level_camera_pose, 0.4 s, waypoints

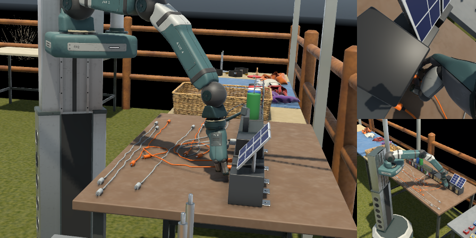R 163 472 1517, 25 82 51, -16 56 -82, 0, tips 17 36 105, 23 57 108, 7 45 63. Base. Camera 498, 1 21 98, 100 -4 0
R541618629525582551484556418000t500500500i500500500m500500500 B500500500

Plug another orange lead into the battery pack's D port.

R539615628526582551483556419011t500492502i495508499m500499505 B500500501
